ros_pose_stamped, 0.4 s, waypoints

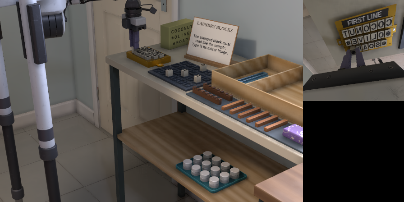R 672 106 57, 0 -1 -100, -8 -100 1, 15. Base. Camera -502 -1459 690, 57 71 -41, 77 -63 -2
pose: {position: {x: 0.6723, y: 0.1058, z: 0.0570}, orientation: {x: 0.999, y: -0.041, z: -0.001, w: 0.006}}
gripper: {position: 0.0149}
base: {forward: 0.0000, left: 0.0000, turn_left: 0.000}

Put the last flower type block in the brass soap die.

pose: {position: {x: 0.6722, y: 0.1057, z: 0.0474}, orientation: {x: 0.999, y: -0.037, z: 0.003, w: 0.005}}
gripper: {position: 0.0000}
base: {forward: -0.0001, left: -0.0001, turn_left: 0.000}
